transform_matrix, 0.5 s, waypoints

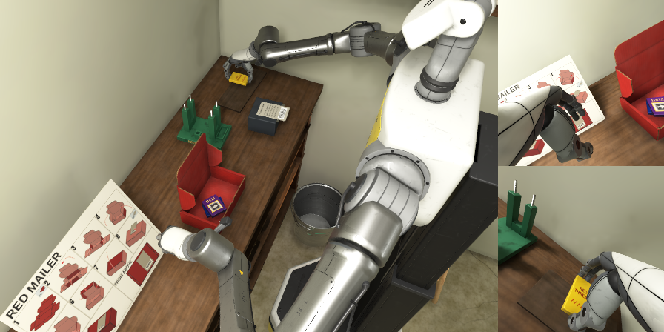R 687 -486 921, 1 -1 -100, 100 5 1, 69, tips 12 9 134, 27 94 135, 7 95 135, -11 45 61. L 503 297 993, 8 -18 -98, -100 3 -9, 51, tips 13 -17 134, 25 -85 136, 7 -84 135, -11 -43 72. Base. Camera 152 711 2014, 23 -57 -79, -92 -40 2
right matrix: -0.050 0.999 0.006 0.687 0.999 0.050 -0.009 -0.486 -0.010 0.006 -1.000 0.921; gripper: 0.069; thumb: 0.012 0.009 0.134; index: 0.027 0.094 0.135; middle: 0.007 0.095 0.135; ring: -0.011 0.045 0.061
left matrix: -0.043 -0.996 0.079 0.503 -0.983 0.028 -0.179 0.297 0.176 -0.086 -0.981 0.993; gripper: 0.051; thumb: 0.013 -0.017 0.134; index: 0.025 -0.085 0.136; middle: 0.007 -0.084 0.135; ring: -0.011 -0.043 0.072
base: 0.000 0.000 0.000

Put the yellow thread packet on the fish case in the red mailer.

right matrix: -0.209 0.978 -0.002 0.572 0.978 0.209 0.000 -0.408 0.000 -0.001 -1.000 0.947; gripper: 0.054; thumb: 0.012 0.029 0.132; index: 0.025 0.079 0.134; middle: 0.007 0.089 0.134
left matrix: -0.042 -0.996 0.079 0.503 -0.984 0.028 -0.179 0.297 0.176 -0.085 -0.981 0.993; index: 0.025 -0.084 0.135; middle: 0.007 -0.084 0.136
